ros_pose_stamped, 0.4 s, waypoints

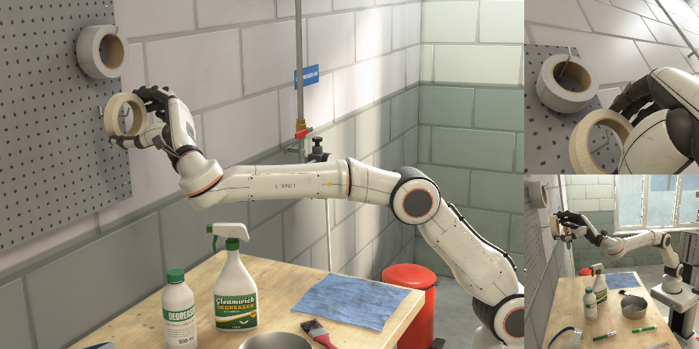R 873 -120 525, 87 -48 -2, -36 -67 65, 103, tips 21 6 177, 30 129 178, 6 131 178, -18 124 173, -39 127 155. Camera 536 1287 798, 3 -96 -28, -100 -2 -4
pose: {position: {x: 0.8727, y: -0.1197, z: 0.5250}, orientation: {x: 0.711, y: 0.072, z: 0.575, w: 0.399}}
gripper: {position: 0.1028}
thumb: {thumb_x: 0.0210, thumb_y: 0.0055, thumb_z: 0.1769}
index: {index_x: 0.0297, index_y: 0.1287, index_z: 0.1784}
middle: {middle_x: 0.0057, middle_y: 0.1306, middle_z: 0.1776}
ring: {ring_x: -0.0177, ring_y: 0.1245, ring_z: 0.1728}
little: {little_x: -0.0387, little_y: 0.1274, little_z: 0.1548}

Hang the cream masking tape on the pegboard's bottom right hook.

pose: {position: {x: 0.8991, y: -0.1407, z: 0.5125}, orientation: {x: 0.709, y: 0.072, z: 0.577, w: 0.399}}
gripper: {position: 0.0881}
thumb: {thumb_x: 0.0231, thumb_y: 0.0376, thumb_z: 0.1750}
index: {index_x: 0.0290, index_y: 0.1096, index_z: 0.1785}
middle: {middle_x: 0.0061, middle_y: 0.1179, middle_z: 0.1768}
ring: {ring_x: -0.0178, ring_y: 0.1252, ring_z: 0.1728}
little: {little_x: -0.0386, little_y: 0.1274, little_z: 0.1549}
